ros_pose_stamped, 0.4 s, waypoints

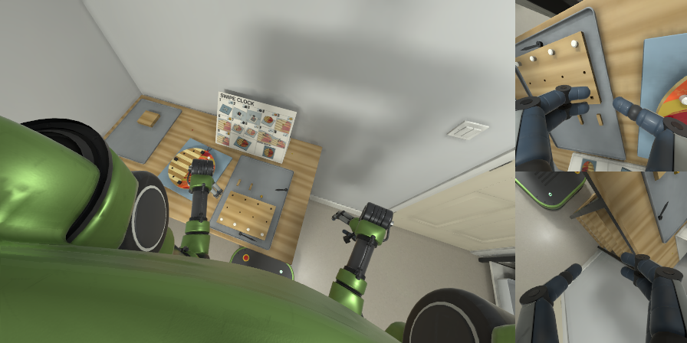R 384 -253 978, 24 35 -91, 52 74 42, 56, tips 0 -37 145, 12 36 147, -12 36 147. L 341 330 955, -10 -28 -95, 32 90 -30, 29, tips 0 24 130, 12 -22 131, -12 -22 130. Base. Camera 91 21 1828, 43 16 -89, 34 -94 0
right_pose: {position: {x: 0.3836, y: -0.2528, z: 0.9779}, orientation: {x: 0.293, y: 0.931, z: 0.208, w: 0.064}}
right_gripper: {position: 0.0557}
right_thumb: {thumb_x: 0.0000, thumb_y: -0.0368, thumb_z: 0.1449}
right_index: {index_x: 0.0115, index_y: 0.0360, index_z: 0.1467}
right_middle: {middle_x: -0.0115, middle_y: 0.0360, middle_z: 0.1466}
left_pose: {position: {x: 0.3405, y: 0.3300, z: 0.9549}, orientation: {x: -0.171, y: -0.974, z: 0.148, w: 0.027}}
left_gripper: {position: 0.0288}
left_thumb: {thumb_x: 0.0000, thumb_y: 0.0237, thumb_z: 0.1297}
left_index: {index_x: 0.0115, index_y: -0.0220, index_z: 0.1306}
left_middle: {middle_x: -0.0115, middle_y: -0.0224, middle_z: 0.1303}
base: {forward: 0.0000, left: 0.0000, turn_left: 0.000}

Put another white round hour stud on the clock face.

right_pose: {position: {x: 0.3841, y: -0.2525, z: 0.9779}, orientation: {x: 0.293, y: 0.931, z: 0.208, w: 0.064}}
right_gripper: {position: 0.0558}
right_thumb: {thumb_x: 0.0000, thumb_y: -0.0369, thumb_z: 0.1449}
right_index: {index_x: 0.0115, index_y: 0.0364, index_z: 0.1467}
left_pose: {position: {x: 0.2499, y: 0.2728, z: 0.9291}, orientation: {x: -0.171, y: -0.974, z: 0.144, w: 0.023}}
left_gripper: {position: 0.0289}
left_thumb: {thumb_x: 0.0000, thumb_y: 0.0240, thumb_z: 0.1302}
left_index: {index_x: 0.0115, index_y: -0.0219, index_z: 0.1307}
left_middle: {middle_x: -0.0115, middle_y: -0.0227, middle_z: 0.1304}
